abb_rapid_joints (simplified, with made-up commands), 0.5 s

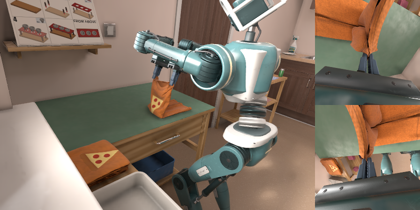R joints 86 3 -78 104 85 -82 102, 323 140 196, 0 34 -94, -2 -94 -34, 4. L joints 103 21 -100 89 93 -103 -116, 480 133 191, 1 36 -93, 2 93 36, 6. Torso joints 352. Base. Camera -422 891 516, 69 -61 -39, -64 -77 7
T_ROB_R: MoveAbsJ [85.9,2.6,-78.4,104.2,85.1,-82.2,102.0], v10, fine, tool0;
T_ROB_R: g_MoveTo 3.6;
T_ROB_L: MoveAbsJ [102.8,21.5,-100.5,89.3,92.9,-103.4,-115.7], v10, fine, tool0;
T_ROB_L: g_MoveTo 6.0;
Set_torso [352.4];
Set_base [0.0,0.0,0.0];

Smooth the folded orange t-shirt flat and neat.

T_ROB_R: MoveAbsJ [88.5,-3.4,-79.0,97.5,87.6,-85.8,98.2], v60, fine, tool0;
T_ROB_R: g_MoveTo 0.0;
T_ROB_L: MoveAbsJ [104.0,28.1,-98.4,91.7,95.0,-102.6,-116.1], v60, fine, tool0;
T_ROB_L: g_MoveTo 4.8;
Set_base [0.0,0.2,0.0];
